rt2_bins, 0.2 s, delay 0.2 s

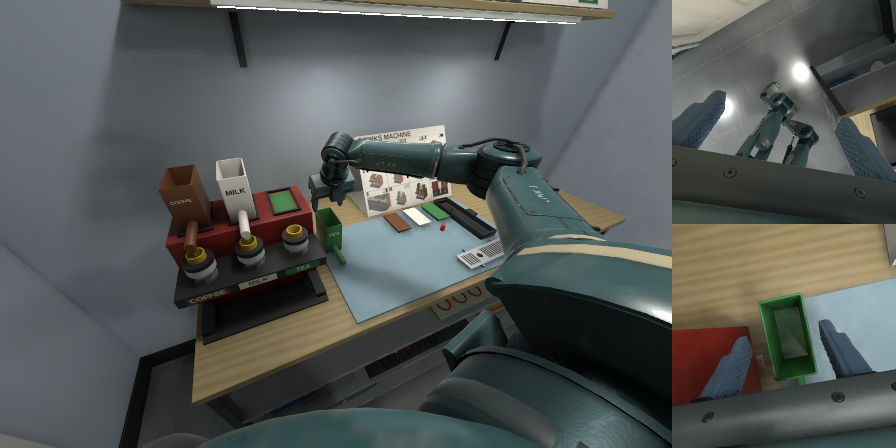R 586 -344 160, 40 -10 -91, -20 -98 2, 67. L 340 400 350, 0 -1 -100, 64 -76 1, 110. Base. Head -34 38. Camera 101 -48 529, 65 -44 -62, -56 -83 0

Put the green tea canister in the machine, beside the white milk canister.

0 127 128 115 128 127 128 99 128 128 128 128 128 128 0 128 128 128 128 128
